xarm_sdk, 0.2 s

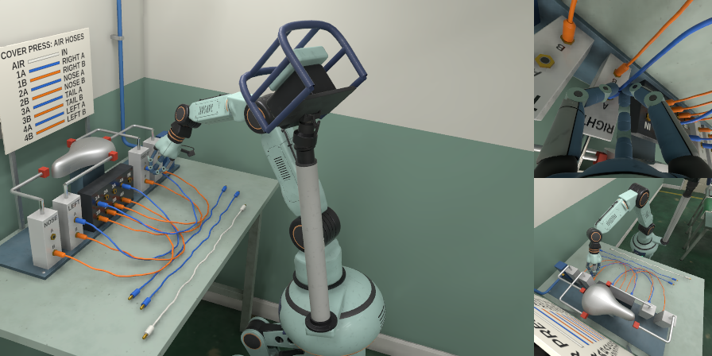R 599 -156 112, 48 8 -87, -17 99 0, 4, tips 0 -16 145, 8 2 149, -3 4 148. Base. Camera -206 1296 919, 23 -87 -44, -95 -30 10
arm.set_servo_cartesian([599.1, -156.0, 111.9, -179.8, 29.4, -170.0])
arm.set_gripper_position(22)
arm.move_thumb(0.0, -16.2, 145.4)
arm.move_index(7.9, 2.1, 148.9)
arm.move_middle(-2.9, 4.4, 147.6)
base.move(0.0, 0.0, 0.0)

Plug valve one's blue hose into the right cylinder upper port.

arm.set_servo_cartesian([608.3, -155.1, 111.3, -179.7, 29.8, -169.7])
arm.set_gripper_position(0)
arm.move_thumb(0.0, -12.7, 144.0)
arm.move_index(-5.5, -3.1, 142.1)
arm.move_middle(5.5, -2.7, 142.2)
base.move(-0.1, 0.0, 0.0)
